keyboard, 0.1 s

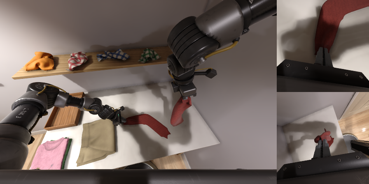R 219 340 277, 39 92 7, 8 4 -100, 4. L -113 716 329, 48 87 12, 23 1 -97, 4. Base. Head 0 48. Camera 1528, 0 74 67, 100 0 0

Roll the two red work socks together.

R> a2 f1 w3 i1 e3 j1 x4 L> z2
